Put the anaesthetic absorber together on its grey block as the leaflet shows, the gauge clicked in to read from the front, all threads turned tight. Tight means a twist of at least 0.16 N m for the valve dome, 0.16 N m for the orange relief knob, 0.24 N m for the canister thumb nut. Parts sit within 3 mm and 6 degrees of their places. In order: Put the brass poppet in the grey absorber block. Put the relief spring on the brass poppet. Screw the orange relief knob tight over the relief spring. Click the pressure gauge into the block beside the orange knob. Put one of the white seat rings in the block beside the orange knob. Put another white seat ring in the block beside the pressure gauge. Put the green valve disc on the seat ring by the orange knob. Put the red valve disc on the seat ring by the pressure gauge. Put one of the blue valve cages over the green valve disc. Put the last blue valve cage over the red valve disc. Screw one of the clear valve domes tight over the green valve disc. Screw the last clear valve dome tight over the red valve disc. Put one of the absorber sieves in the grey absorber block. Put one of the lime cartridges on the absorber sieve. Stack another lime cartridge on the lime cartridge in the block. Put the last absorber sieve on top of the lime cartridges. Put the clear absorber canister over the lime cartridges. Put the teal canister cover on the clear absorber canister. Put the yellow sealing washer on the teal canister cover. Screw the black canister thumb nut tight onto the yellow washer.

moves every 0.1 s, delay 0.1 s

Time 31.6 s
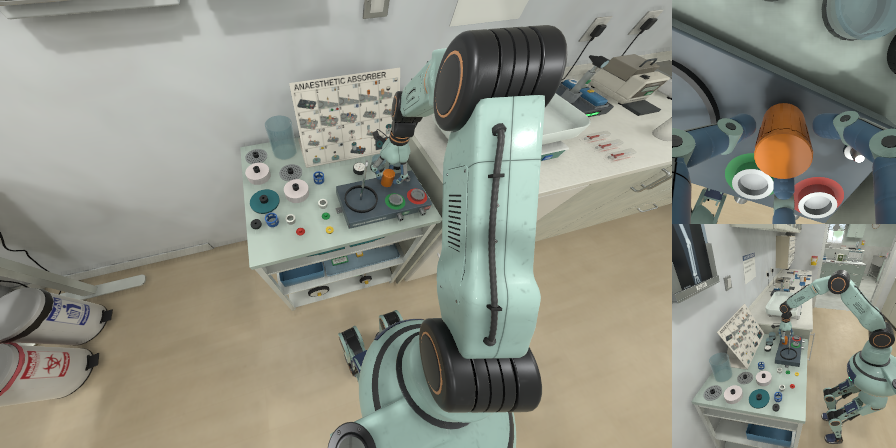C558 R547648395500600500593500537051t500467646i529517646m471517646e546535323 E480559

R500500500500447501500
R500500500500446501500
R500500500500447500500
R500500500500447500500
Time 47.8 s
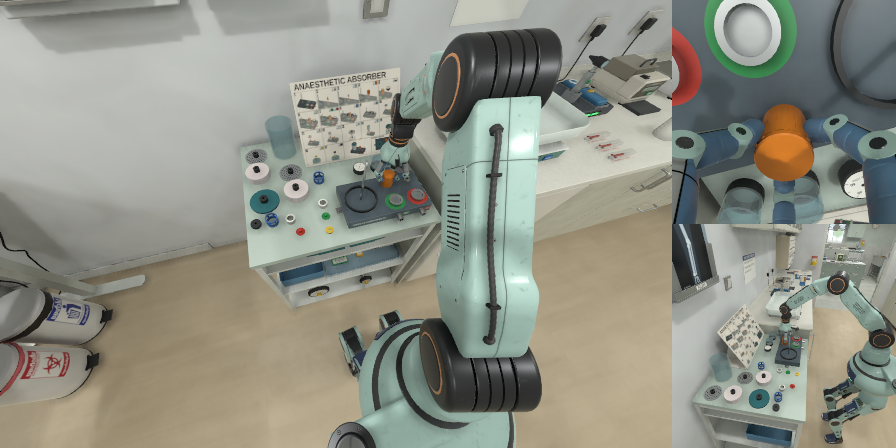C558 R547649395500600500429500571034t500475646i522512646m479512646e545536324 E480559

R500499500500555500500
R499499500500555500500
R499499500500554499500
R499499500500555499500
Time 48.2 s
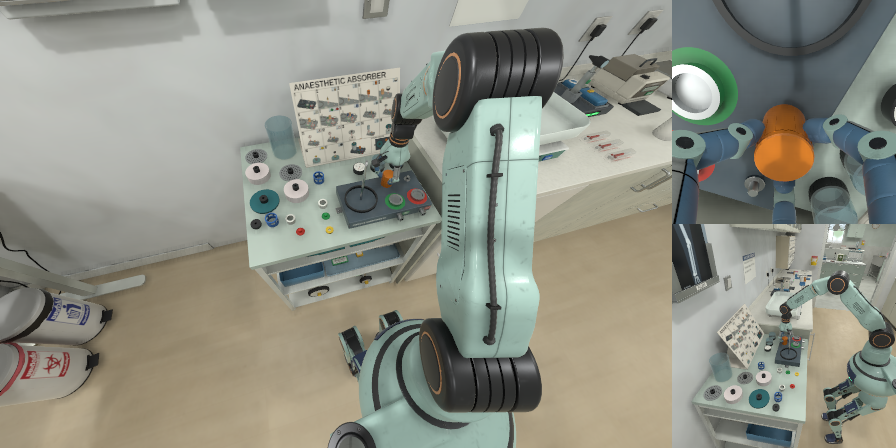C558 R547650395500600500505500600034t500475646i522512646m479513646e545536324 E480559

R499499501500555500500
R500499501500556500500
R500499501500555499500
R499499501500554499500
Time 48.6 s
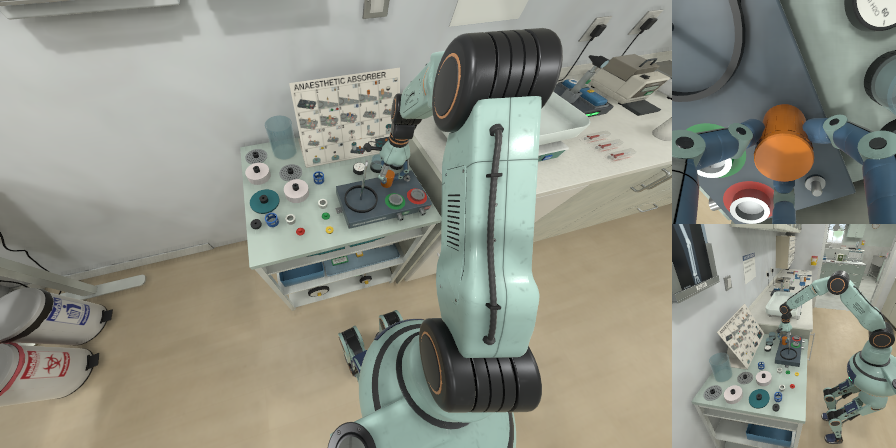C558 R547650395500600500578500562034t500475646i522512646m479512646e545536324 E480559

R500499501500555500500
R500499501500556500500
R500499501500554499500
R500499500500546499500
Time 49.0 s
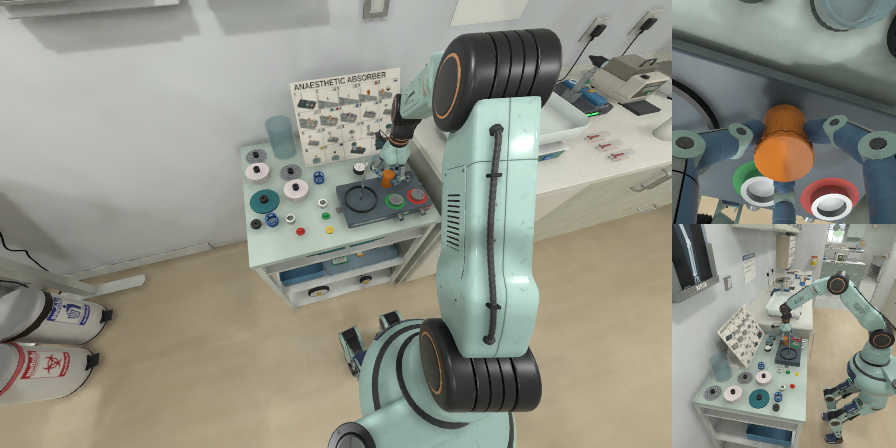C558 R547650395500600500599500484034t500475645i522513646m479513646e545536324 E480559

R500499500500536500500
R500499501500531500500m534478474
R500499501500527500500
R500499501500523500500i462483474m532476475
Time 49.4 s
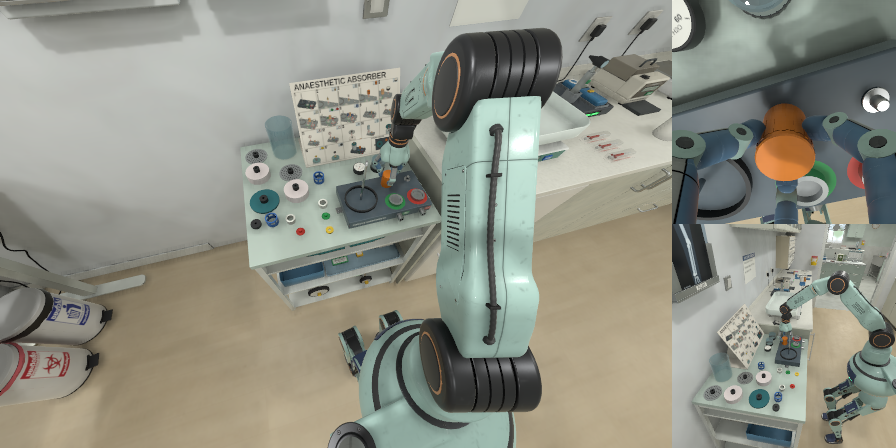C558 R547650395500600500580500440034t500476645i524510646m481515645e545536324 E480559

R501499501500521499500
R501499501500518499500
R501498501500515500500i460487474m529474475
Ri458489474m527472476
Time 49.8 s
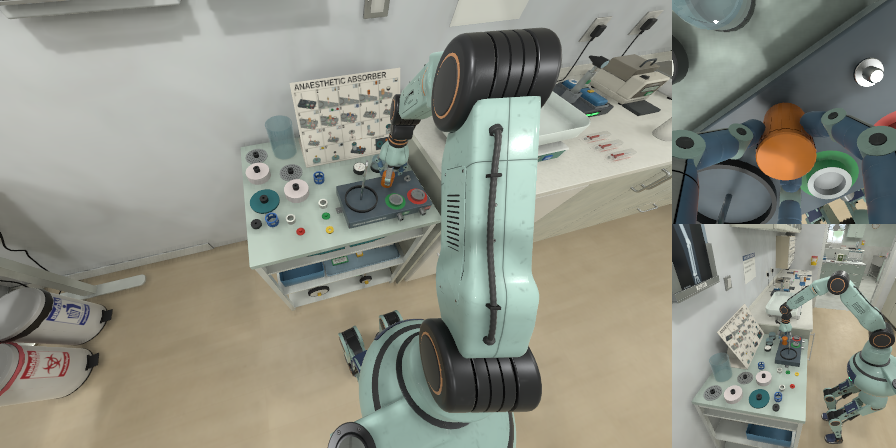C558 R547650394500600500562500421034t500476645i526507645m484517645e545536324 E480559

R502499502500504500500i457490474m525470476
hold
Ri456492474m525468476
Rt500522489i464490480m523475481
Rt500508497i487497496m508491496
Rt500499500i501500500m499500500
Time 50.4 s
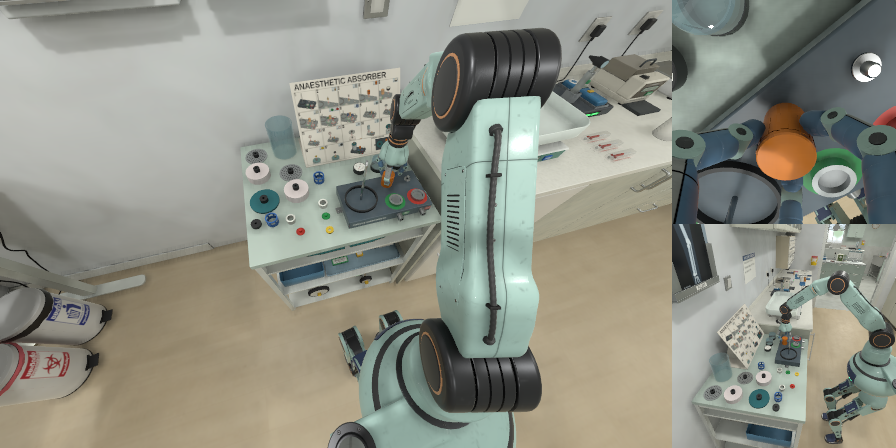C558 R547650395500600500560500420035t500475645i527507646m484518645e545536324 E480559

Rt500497500i502502500m497501500
R502499501t500497500i502502500
hold
R500498500t500495500i504503500m494502499
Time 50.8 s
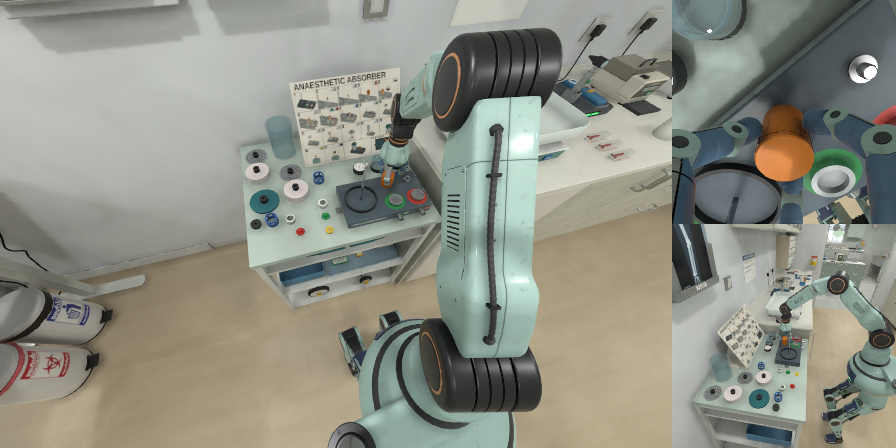C558 R547649395500600500559500419042t500472646i529509646m480520646e545536324 E480559

R500489500t500490501i507508501m486503500
R498479501500498500500t500491501i506509501m485502501
R492471507500490500500t500494501m491500501
R485471515500480500500t500497500i501504500m497498501
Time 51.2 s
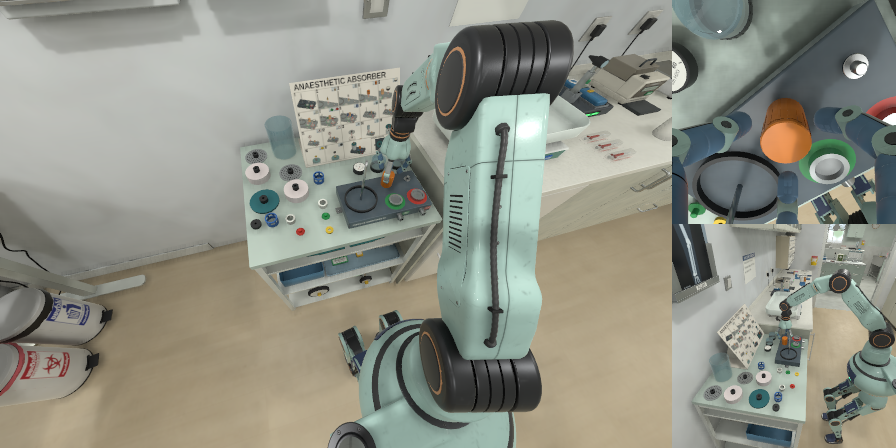C558 R546641396500600500564500423062t500462647i535517647m466522646e545533322 E480559

R478484523500472500500
R473502527499467500500i500502500m500499500
R472513528499465500500
R473518527500465501500
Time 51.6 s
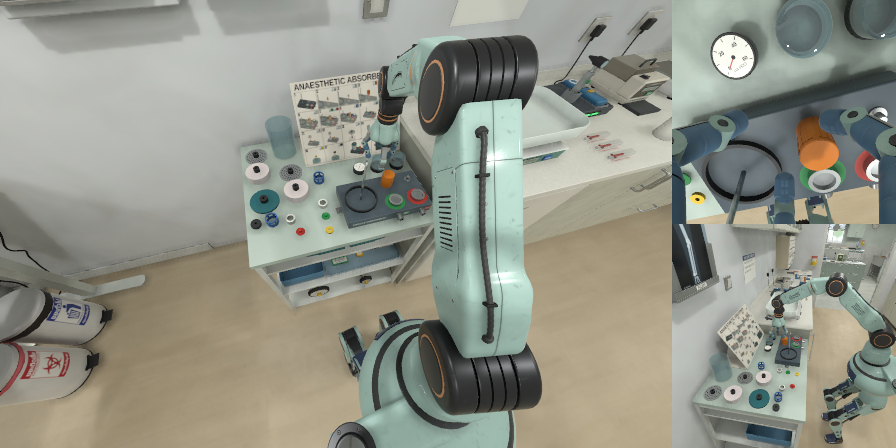C558 R535639407501600499592499461063t500460646i535520647m466520647e540542328 E480559

R473521527501465501500
R475522525501468501500
R482523518501477501500
R491521510501489501500
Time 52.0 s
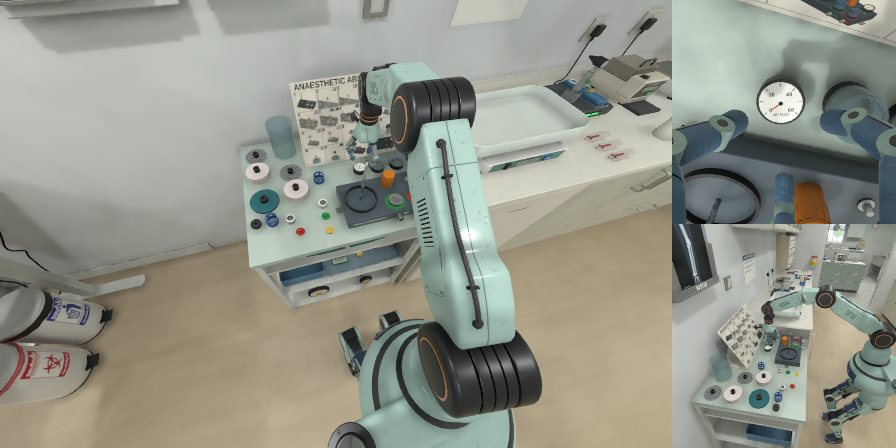C558 R525649417500600500600500506063t500460646i535520647m466520647e536557336 E480559

R497512503501496500500
hold
R500500500
hold
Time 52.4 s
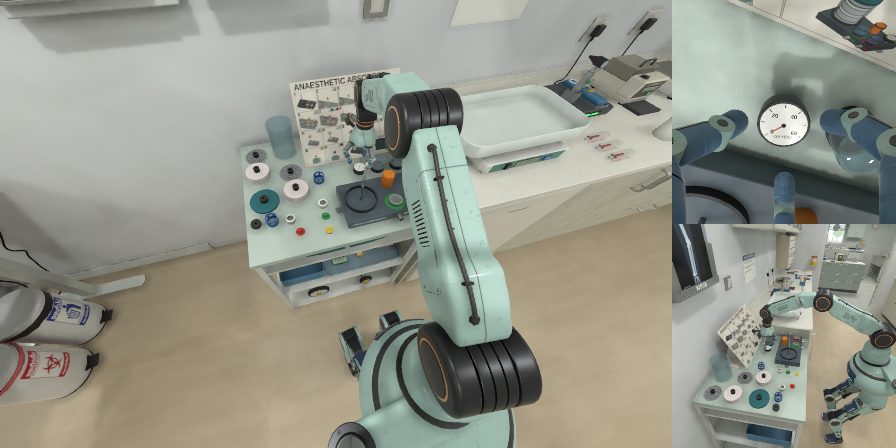C558 R524652418500600500599500510063t500460646i535520647m466520647e535559337 E480559

R500502500
R500507499
R500512499
R500516500
